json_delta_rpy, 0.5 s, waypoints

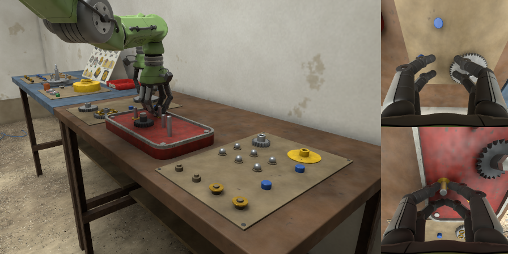R 522 73 828, 0 0 -100, -100 -3 0, 12, tips 18 -14 146, 18 14 146, -18 5 142, -18 -5 142. L 622 310 845, 0 0 -100, 0 100 0, 35, tips 18 25 146, 18 -25 147, -18 -25 147, -18 26 146. Base. Camera 44 -706 1082, 59 74 -32, 78 -63 -1

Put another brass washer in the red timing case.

{"right": {"position": {"x": -0.5, "y": -0.2, "z": -0.3}, "rotation": {"roll": -0.2, "pitch": 0.1, "yaw": -0.1}, "grip": 0.19, "thumb": {"thumb_x": 0.0, "thumb_y": -8.4, "thumb_z": 0.0}, "index": {"index_x": 0.0, "index_y": 7.7, "index_z": -0.3}, "middle": {"middle_x": 0.0, "middle_y": 16.4, "middle_z": 4.2}, "ring": {"ring_x": 0.0, "ring_y": -16.4, "ring_z": 4.2}}, "left": {"position": {"x": -0.2, "y": -0.7, "z": 0.4}, "rotation": {"roll": -0.3, "pitch": 0.1, "yaw": -0.3}, "thumb": {"thumb_x": 0.0, "thumb_y": 0.2, "thumb_z": 0.0}, "index": {"index_x": 0.0, "index_y": -0.2, "index_z": -0.2}, "middle": {"middle_x": 0.0, "middle_y": -0.2, "middle_z": -0.2}, "ring": {"ring_x": 0.0, "ring_y": 0.3, "ring_z": 0.1}}, "base": {"forward": 0.0, "left": -0.4, "turn_left": 0.0}}
